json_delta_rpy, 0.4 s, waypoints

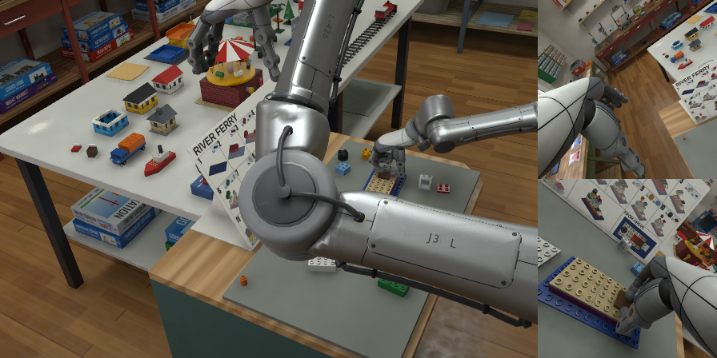R 556 -536 51, 0 0 -100, 100 -5 0, 5, tips 17 34 122, 19 63 121, 7 47 75, -11 44 67. L 674 -5 598, 0 0 -100, -100 0 0, 104, tips 9 10 133, 25 -112 135, 6 -113 135, -11 -113 131. Base. Camera 293 661 957, 37 -71 -60, -90 -42 -6

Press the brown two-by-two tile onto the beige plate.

{"right": {"position": {"x": 2.1, "y": 0.5, "z": 3.2}, "rotation": {"roll": -0.1, "pitch": 0.0, "yaw": 0.1}, "grip": 0.12, "thumb": {"thumb_x": -0.3, "thumb_y": -2.9, "thumb_z": 0.2}, "index": {"index_x": -1.5, "index_y": 8.3, "index_z": 3.7}, "middle": {"middle_x": 0.0, "middle_y": 0.7, "middle_z": 5.1}, "ring": {"ring_x": 0.0, "ring_y": 0.1, "ring_z": 4.4}}, "left": {"position": {"x": 0.4, "y": 0.2, "z": 0.3}}, "base": {"forward": 0.0, "left": -0.1, "turn_left": 0.0}}
